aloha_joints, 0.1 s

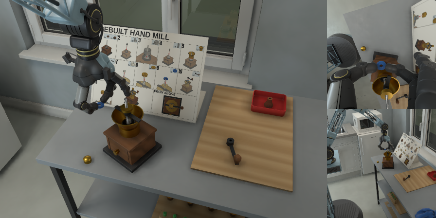R joints -16 29 -10 105 8 46 16, 698 96 170, 1 1 -100, 97 -23 1, 18, tips 0 -22 158, 30 95 176, 0 19 160, -30 95 176. Torso joints 519. Base. Camera 107 -351 769, 70 28 -66, 35 -94 -3
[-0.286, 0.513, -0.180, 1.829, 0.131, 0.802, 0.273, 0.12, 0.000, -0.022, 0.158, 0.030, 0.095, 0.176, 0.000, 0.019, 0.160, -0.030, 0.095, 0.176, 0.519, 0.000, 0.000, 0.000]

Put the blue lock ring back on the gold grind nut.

[-0.254, 0.458, -0.209, 1.808, 0.123, 0.885, 0.279, 0.02, 0.000, -0.018, 0.156, 0.030, 0.096, 0.176, 0.000, 0.012, 0.157, -0.030, 0.095, 0.176, 0.519, 0.000, 0.000, 0.000]
